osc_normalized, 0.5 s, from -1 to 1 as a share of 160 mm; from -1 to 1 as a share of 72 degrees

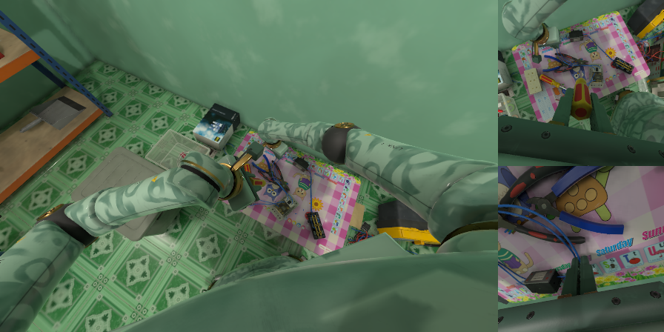R 605 -257 297, -14 -28 -95, 88 41 -25, 2. L 424 -68 588, 13 -48 -87, -98 -17 -5, 25. Camera 298 -17 1012, 38 -11 -92, -29 -96 0

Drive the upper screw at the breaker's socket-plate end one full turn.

[0.026, 0.001, 0.039, -0.090, -0.068, -0.094, 1.00, 0.000, 0.000, 0.000, 0.000, 0.000, 0.000, 0.72]
